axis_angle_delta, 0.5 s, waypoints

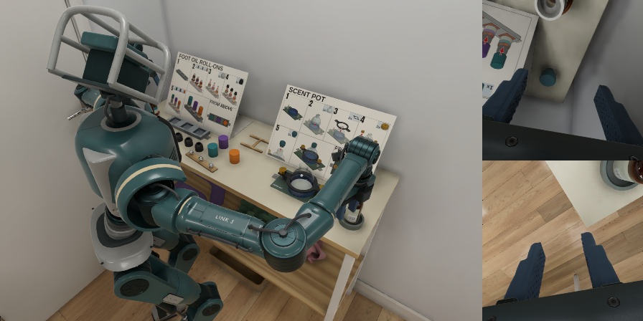R 515 -369 172, 0 0 -100, 99 13 0, 40. L 243 719 139, 27 13 -96, -50 87 -2, 72. Base. Camera 8 -782 855, 32 70 -64, 90 -44 -2

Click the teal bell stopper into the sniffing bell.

right position: 0.0 0.0 0.0; rotation: -0.99 -0.16 -0.03 0.1
left position: 1.1 1.7 -1.9; rotation: 0.96 -0.09 0.25 0.3
base: 0.0 0.0 0.0
